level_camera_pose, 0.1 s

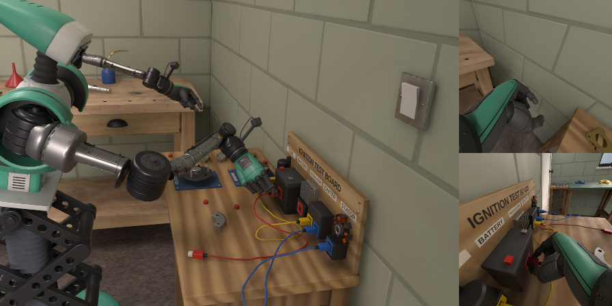R 146 545 1120, 64 77 4, 14 -6 -99, 3, tips 14 36 123, 16 62 125, 7 45 62, -10 43 56, -22 42 51. L -114 454 1670, 67 71 -22, -31 0 -95, 15, tips 14 -26 124, 15 -68 125, 7 -43 74, -10 -41 66, -22 -39 60. Base. Camera 598, 1 36 93, 100 -3 0
R536636530564577504514494401003t500500500i500500500m500500500r500500500l500500500 L472613667567571478469500405015t500500500i500500500m500500500r500500500l500500500 B500500500

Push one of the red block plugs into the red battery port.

R538637531566575504514494401000t511525490i506471486 L472614667567571478469499405015t499500500
